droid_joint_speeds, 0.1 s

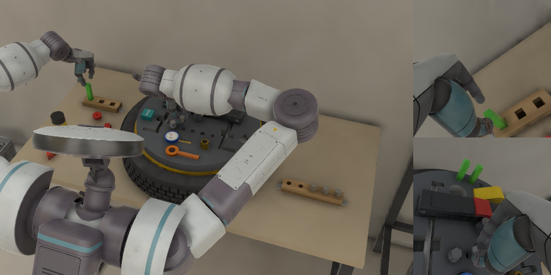R joints 148 30 -98 119 74 -100 115, 678 -22 220, -1 -1 -100, 87 -49 0, 4, tips 22 40 153, 24 74 155, 9 56 78. L joints 133 66 -95 90 77 -56 26, 860 461 132, 0 0 -100, -100 5 0, 16, tips 21 -32 153, 23 -84 155, 9 -54 93. Torso joints 261. Base. Camera -501 -511 1359, 68 23 -70, 32 -95 0

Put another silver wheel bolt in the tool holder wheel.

[-0.04, -0.04, -0.02, -0.08, 0.06, -0.05, 0.01, 1.00, 0.000, 0.000, 0.000, 0.000, 0.000, 0.000, 0.000, 0.000, 0.000, -0.04, 0.01, 0.00, 0.00, -0.01, 0.04, 0.00, 0.86, 0.000, 0.000, 0.000, 0.000, 0.000, 0.000, 0.000, 0.000, 0.000, 0.000, 0.000, 0.000, 0.00]
